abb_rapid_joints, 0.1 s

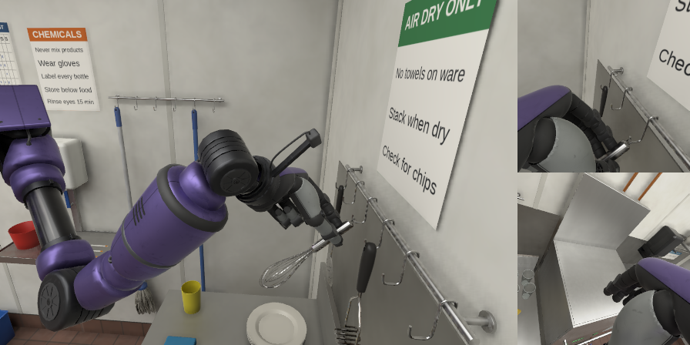R joints 130 10 -74 95 -87 106 -95, 559 55 1795, 0 0 -100, 100 0 0, 168, tips 26 -19 216, 37 182 218, 7 183 219, -22 184 213, -49 181 180. L joints 55 -1 28 93 -73 -95 87, 766 840 1476, 47 47 -75, 71 -71 0, 14, tips 26 -59 217, 42 -99 219, 12 -99 219, -18 -75 98, -39 -73 89. Torso joints 792. Camera 1085 322 1825, -70 63 -34, 66 75 2
T_ROB_R: MoveAbsJ [129.5,10.3,-74.4,94.6,-86.8,105.9,-95.0], vmax, fine, tool0;
T_ROB_R: g_MoveTo 168.0;
T_ROB_R: Set_thumb [26.2,-18.5,216.2];
T_ROB_R: Set_index [36.9,182.3,218.3];
T_ROB_R: Set_middle [6.9,183.1,219.3];
T_ROB_R: Set_ring [-21.9,183.8,212.8];
T_ROB_R: Set_little [-49.1,180.7,180.0];
T_ROB_L: MoveAbsJ [54.7,-1.0,28.1,93.1,-72.9,-95.0,86.7], vmax, fine, tool0;
T_ROB_L: g_MoveTo 13.9;
T_ROB_L: Set_thumb [26.2,-59.0,217.3];
T_ROB_L: Set_index [41.8,-99.5,218.8];
T_ROB_L: Set_middle [11.5,-98.7,218.9];
T_ROB_L: Set_ring [-17.8,-75.3,98.1];
T_ROB_L: Set_little [-38.7,-73.2,88.8];
Set_torso [792.1];

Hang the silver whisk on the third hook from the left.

T_ROB_R: MoveAbsJ [129.6,10.2,-74.4,94.6,-86.9,105.9,-95.0], vmax, fine, tool0;
T_ROB_R: Set_thumb [26.1,-18.5,216.2];
T_ROB_L: MoveAbsJ [48.3,0.1,24.6,96.6,-69.9,-90.9,95.2], vmax, fine, tool0;
T_ROB_L: g_MoveTo 0.0;
T_ROB_L: Set_thumb [31.0,-91.8,205.4];
T_ROB_L: Set_index [38.4,-84.5,213.4];
T_ROB_L: Set_middle [10.0,-83.0,211.7];
T_ROB_L: Set_ring [-18.1,-75.8,97.9];
T_ROB_L: Set_little [-37.9,-73.1,88.6];
